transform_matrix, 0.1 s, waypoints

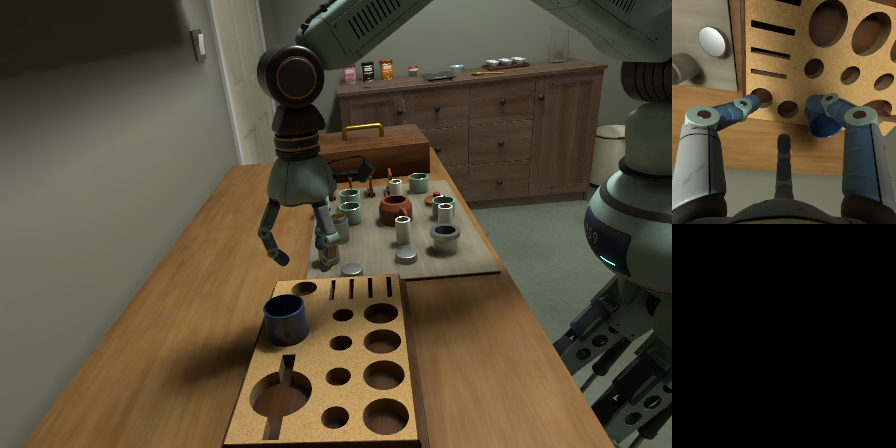R 587 181 121, 3 1 -100, 40 91 2, 59, tips 0 -38 146, 32 18 146, -32 19 146. Base. Camera 520 782 437, 3 -91 -41, -99 1 -11
matrix: -0.914 0.404 0.033 0.587 0.405 0.914 0.012 0.181 -0.025 0.024 -0.999 0.121; gripper: 0.059; thumb: 0.000 -0.038 0.146; index: 0.032 0.018 0.146; middle: -0.032 0.019 0.146
base: 0.000 0.000 0.000

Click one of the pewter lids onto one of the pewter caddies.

matrix: -0.913 0.406 0.036 0.556 0.406 0.914 0.016 0.122 -0.026 0.029 -0.999 0.091; gripper: 0.049; thumb: 0.000 -0.035 0.146; index: 0.029 0.017 0.145; middle: -0.029 0.016 0.146
base: -0.001 0.000 0.000
